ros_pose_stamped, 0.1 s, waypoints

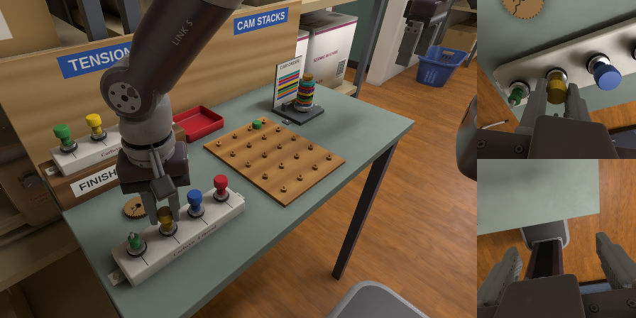R 331 -158 212, 0 0 -100, 0 -100 0, 94. L 410 503 82, -1 0 -100, -50 -86 0, 25. Base. Camera 87 637 454, 58 -53 -62, -67 -74 1
right_pose: {position: {x: 0.3309, y: -0.1584, z: 0.2118}, orientation: {x: 1.000, y: 0.000, z: -0.001, w: 0.001}}
right_gripper: {position: 0.0940}
left_pose: {position: {x: 0.4103, y: 0.5031, z: 0.0816}, orientation: {x: -0.965, y: 0.261, z: 0.004, w: 0.001}}
left_gripper: {position: 0.0250}
base: {forward: 0.0000, left: 0.0000, turn_left: 0.000}

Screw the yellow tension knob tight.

right_pose: {position: {x: 0.3314, y: -0.1594, z: 0.2115}, orientation: {x: 1.000, y: 0.000, z: 0.000, w: 0.000}}
left_pose: {position: {x: 0.4114, y: 0.5025, z: 0.0820}, orientation: {x: -0.900, y: 0.437, z: 0.002, w: -0.003}}
left_gripper: {position: 0.0153}
base: {forward: -0.0001, left: -0.0001, turn_left: 0.000}
